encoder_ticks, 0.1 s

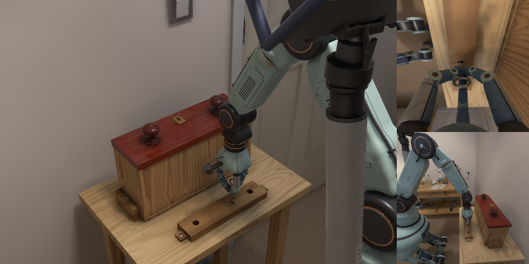R joints -2 22 119 0 27 32, 398 12 795, 2 0 -100, 86 -50 2, 0, tips 0 -9 146, 6 3 146, -7 5 146. Torso joints 193. Base. Camera -321 671 1673, 65 -49 -58, -61 -79 -1
2031,2298,3404,2043,2356,2411,0,0,-9,146,6,3,146,-7,5,146,193,0,0,2048

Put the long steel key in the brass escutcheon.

2028,2211,3447,2040,2344,2417,0,0,-1,142,-4,-2,140,3,-1,140,193,0,0,2048
